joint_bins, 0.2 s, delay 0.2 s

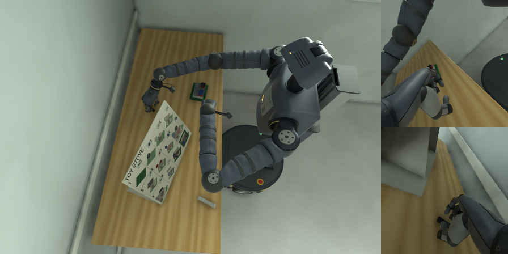R joints 71 7 -63 40 81 -60 -38, 701 -16 26, -1 0 -100, 49 87 -1, 11, tips 17 29 106, 18 65 108, 6 43 74, -10 40 66, -21 39 60. L joints 82 39 -87 122 92 -55 -15, 370 9 103, 0 0 -100, 9 100 0, 13, tips 18 -26 106, 18 -66 107, 7 -43 74, -10 -41 66, -22 -39 60. Torso joints 552. Base. Camera 429 631 1186, 3 -43 -90, -99 -14 4

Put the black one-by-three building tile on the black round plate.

128 128 128 127 128 128 127 29 128 128 128 128 128 128 128 128 128 128 128 128 128 128 128 128 128 128 128 128 128 128 36 128 128 128 128 128 128 128 128 128 128 128 128 128 128 128 128 128 128 128
